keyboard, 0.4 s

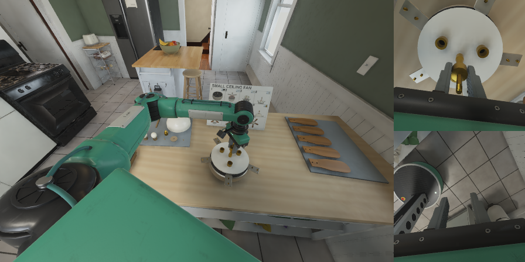R 581 378 -199, 0 100 0, 86 0 -52, 38. L 169 503 384, 0 100 -1, -34 1 94, 26. Base. Head 30 45. Camera 679, 0 71 71, 100 0 0

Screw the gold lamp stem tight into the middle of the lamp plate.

L> a1 s1 e49 x25
